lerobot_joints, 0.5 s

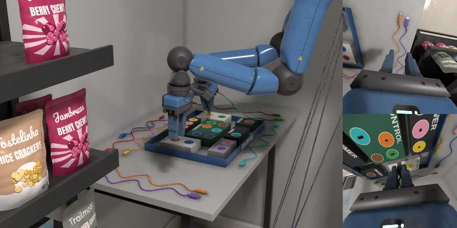R joints -26 21 64 -24 -98 124, 504 -105 910, -2 -46 -89, 99 -13 5, 14. L joints 29 6 103 0 -106 -34, 428 406 988, 5 2 -100, 9 100 3, 32. Torso joints 837. Base. Camera -52 1526 1468, 38 -86 -33, -92 -40 -1
{"right_j1.pos": -26.5, "right_j2.pos": 21.0, "right_j3.pos": 63.6, "right_j4.pos": -24.0, "right_j5.pos": -97.8, "right_j6.pos": 124.2, "right_grip.pos": 15, "left_j1.pos": 28.7, "left_j2.pos": 5.6, "left_j3.pos": 103.4, "left_j4.pos": 0.0, "left_j5.pos": -106.0, "left_j6.pos": -34.1, "left_grip.pos": 34, "t1.pos": 837.0, "forward.pos": 0.0, "left.pos": 0.0, "turn_left.pos": 0.0}

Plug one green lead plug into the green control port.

{"right_j1.pos": -29.2, "right_j2.pos": 23.1, "right_j3.pos": 55.6, "right_j4.pos": -24.5, "right_j5.pos": -95.9, "right_j6.pos": 125.4, "right_grip.pos": 0, "left_j1.pos": 28.9, "left_j2.pos": 5.6, "left_j3.pos": 103.4, "left_j4.pos": 0.1, "left_j5.pos": -106.0, "left_j6.pos": -34.2, "left_grip.pos": 34, "t1.pos": 837.0, "forward.pos": 0.0, "left.pos": 0.0, "turn_left.pos": 0.0}
